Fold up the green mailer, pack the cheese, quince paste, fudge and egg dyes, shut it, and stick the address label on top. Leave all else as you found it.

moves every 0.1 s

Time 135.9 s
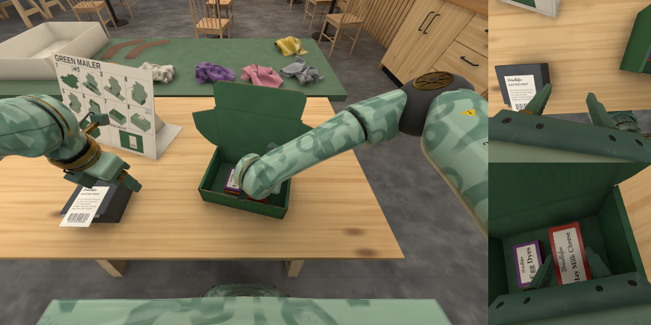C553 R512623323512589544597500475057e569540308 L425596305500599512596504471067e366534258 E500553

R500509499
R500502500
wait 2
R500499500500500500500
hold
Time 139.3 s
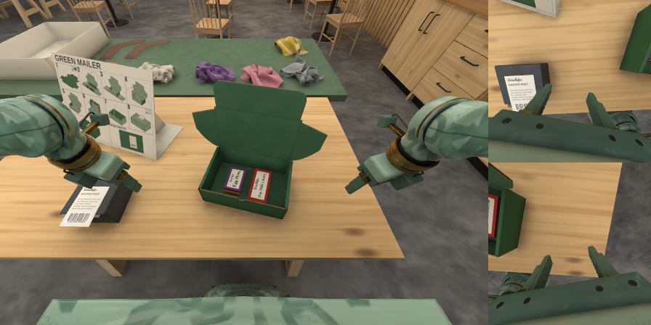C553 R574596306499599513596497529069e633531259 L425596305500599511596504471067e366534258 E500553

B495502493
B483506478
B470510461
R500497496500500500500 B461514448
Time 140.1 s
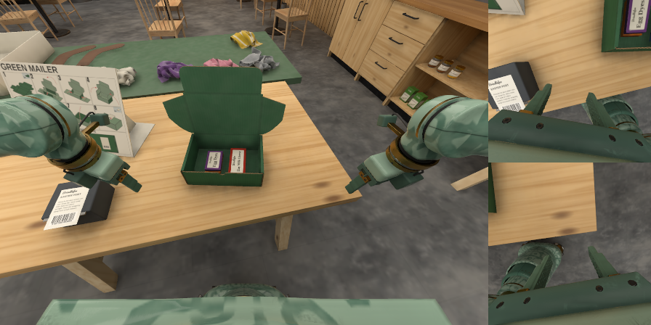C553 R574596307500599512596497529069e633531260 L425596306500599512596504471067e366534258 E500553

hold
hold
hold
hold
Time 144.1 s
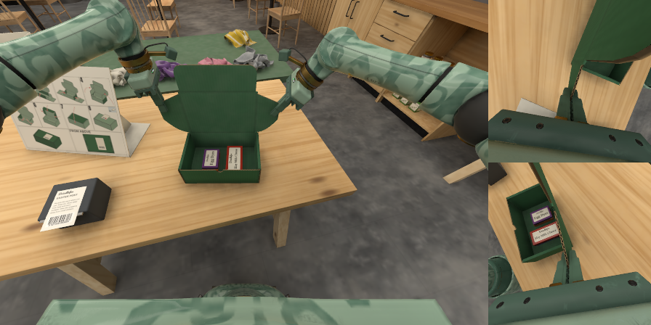C553 R521587366448584513523499597002e595539301 L439584364510599503522500402002e400534298 E500553

R492500479499540499500e518469490 L509499482500459499500
R488500480498541499500e502463497 L511499484499458499500
R486501483498539499500 L513499486499460499500
R485501486499537499500 L514499488500462499500
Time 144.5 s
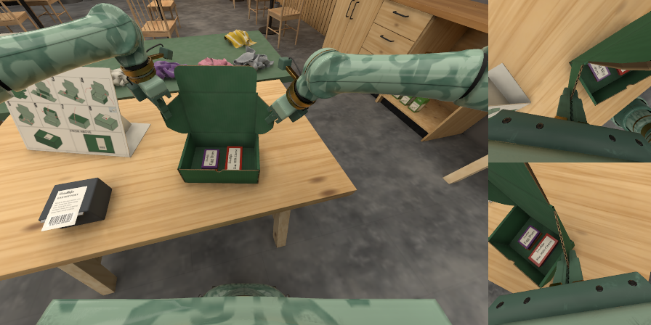C553 R517587358464584541575500566002e598527299 L443585357507599508575500434002e395530295 E500553

R483501488499538499500 L516499490501462499500
R481502490500537499500 L517499491502462499500
R481503491504536500500 L518501491505462498500
R482506490508532501500 L516503490509467498500
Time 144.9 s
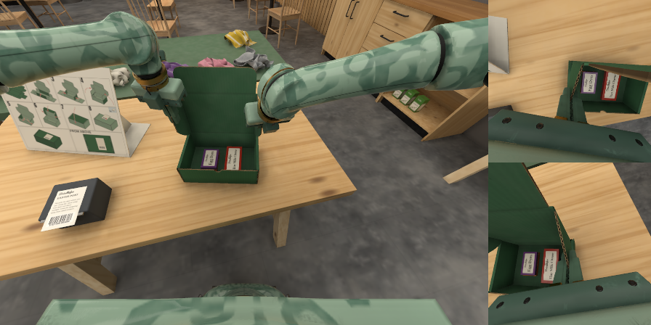C553 R511588354489582556598500519002e580518305 L449585353502599514598501481002e396525295 E500553

R488509489513521501500 L510507488514479498500
R493513487517510500500 L505510486518490498500
R497516487520503500500 L502512484520497500500
R499517487520500499500e487531507 L501514484520499500500
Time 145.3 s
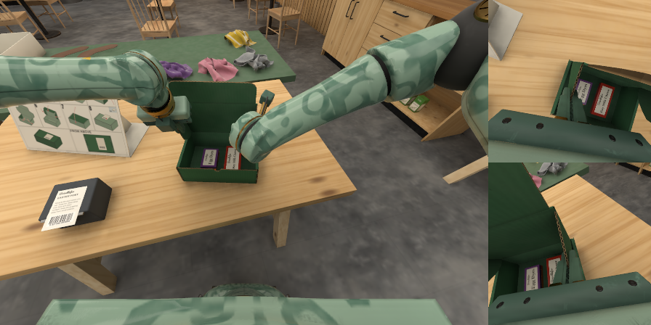C553 R506592349504566575600503491002e566520307 L453589348499592539600498509002e390527291 E500553

R499518489519499498500e494547507 L501516486519500500500
R499518491518499499500e495553503 L501516489518501501500
R498515493514499499500e498546500 L501513491514501501500
R498512495510500499500e502538498 L501509494509501501500
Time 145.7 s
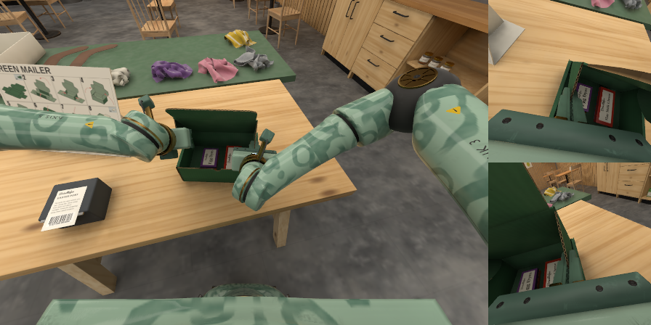C553 R506599344504540591600506493002e564540309 L453596342499576566600495508002e386535288 E500553

Re503525497 L501505497
R499504499500499499500 L501501499499501501500
hold
hold
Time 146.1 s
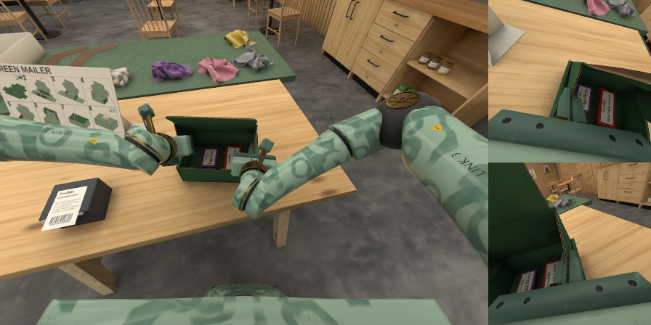C553 R506601344505533594600507493002e565547308 L453598341499570571600494508002e386538288 E500553

L501500500498501501540
L501500500498501501540
L501500500498501501540
L500499500498500501523
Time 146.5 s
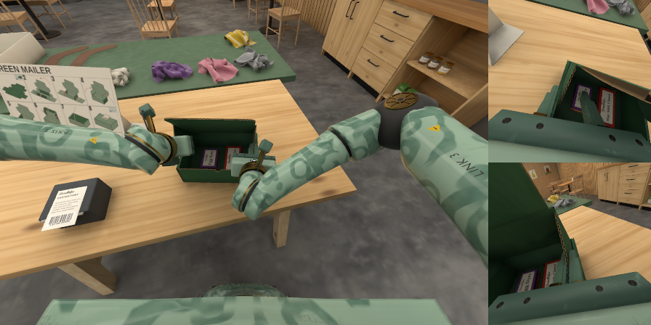C553 R506601344505533594600506493002e565547308 L454598341499571570600494507042e386537288 E500553

hold
hold
L499498495
L496488475499502501500e490491491
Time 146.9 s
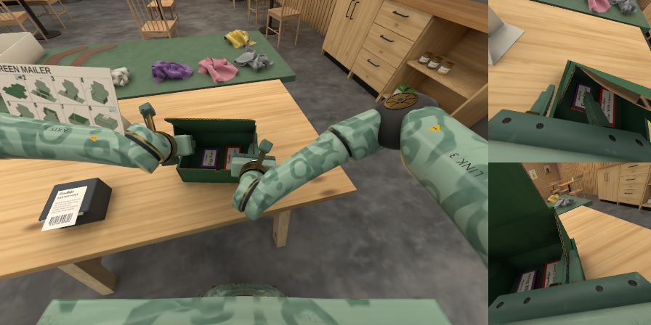C553 R506601344505533594600506493002e565547308 L453598341499572570600495507055e386537288 E500553

L497476459498507502500e486482485
L513463466495515506500e494472493
L529454479491523509500e507462502
L536451484490527511500
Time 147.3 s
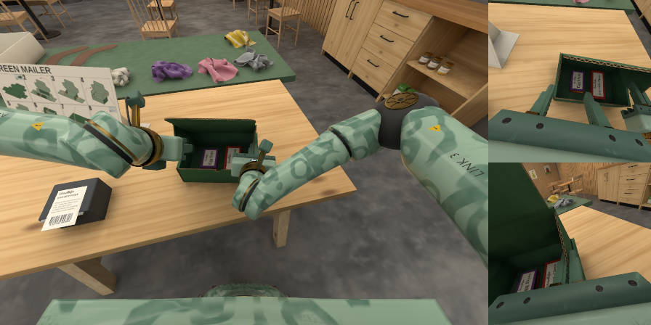C553 R506601344505533594600506493002e565547308 L458583326507577563599503485055e384525285 E500553

L536450484490527511500
L536449484490527511500
L534452485489527511500
L530460492489528511500
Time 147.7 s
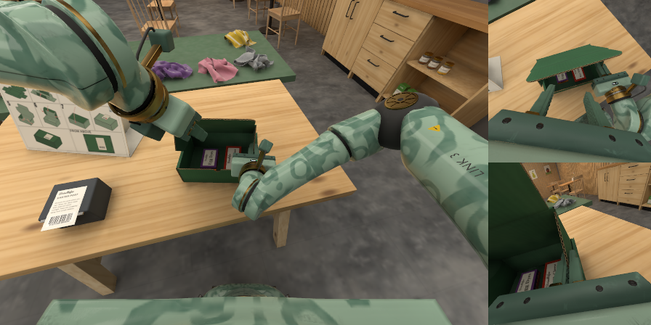C553 R506601343504532594600506493002e565547308 L471564320515586549586513451055e393507287 E500553

L523472502490528510500
L513489516490528510500
L505504526490528511500
L501510531490528511500
